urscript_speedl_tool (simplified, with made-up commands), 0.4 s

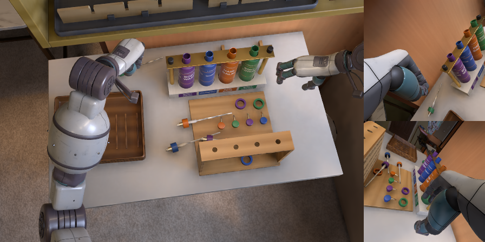R 363 1040 505, -13 99 7, -95 -14 27, 64, tips 22 16 153, 30 102 155, 6 99 154. L -141 925 503, 0 98 20, -39 18 -90, 0, tips 18 -53 152, 25 -64 155, 9 -56 79. Base. Camera 1195, 0 94 34, 100 0 0

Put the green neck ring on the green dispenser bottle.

right: speedl(in_tool([0.082, 0.119, 0.162, 0.21, 0.07, -0.48]), a=5)
right: rq_move(152)
right: set_thumb([0.000, 0.009, 0.000])
right: set_index([0.000, -0.017, 0.000])
right: set_middle([0.000, -0.009, 0.000])
left: speedl(in_tool([-0.097, 0.148, -0.025, 0.28, 0.24, 0.37]), a=5)
left: rq_move(254)
left: set_thumb([-0.011, 0.063, 0.031])
left: set_index([-0.011, -0.062, 0.035])
left: set_middle([0.000, -0.005, -0.012])
set_base([0.000, 0.000, 0.000])
